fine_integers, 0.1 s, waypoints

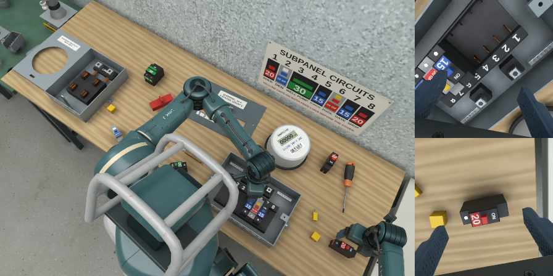R 464 -371 933, 0 0 -100, 31 -95 0, 92. L 337 -17 954, 0 1 -100, 69 73 1, 87. Base. Camera 26 -137 1977, 28 31 -91, 76 -65 1
46419,-37063,93267,-31013,-4922,-56,9242,33735,-1659,95429,-11643,-29163,-112,8738,0,0,0

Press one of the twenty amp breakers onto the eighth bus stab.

46385,-37081,92413,-31001,-4927,-63,9242,34853,4217,95518,-6134,-30776,-88,8738,14,17,4
